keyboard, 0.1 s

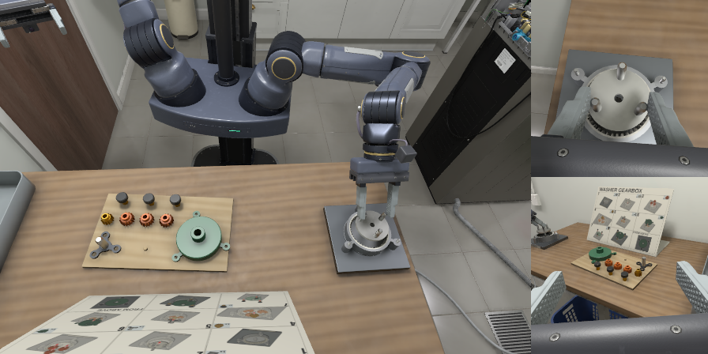R -521 411 669, 58 12 -81, -81 -4 -59, 110. L 271 577 311, 6 75 -66, -100 1 -9, 56. Base. Camera 1543, 4 82 57, 100 -5 0

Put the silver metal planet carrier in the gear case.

L> f4 s1 x10
